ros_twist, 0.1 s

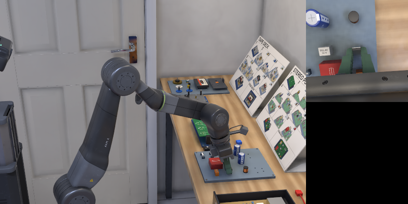R 611 107 828, 26 0 -97, -1 -100 0, 15. Base. Camera 201 -1219 1728, 9 90 -42, 99 -11 -1

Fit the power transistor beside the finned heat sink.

twist: {linear: {x: 0.003, y: 0.027, z: 0.101}, angular: {x: 0.00, y: 0.00, z: 0.00}}
gripper: {position: 0.000}
cmd_vel: {linear: {x: 0.000, y: 0.000}, angular: {z: 0.00}}
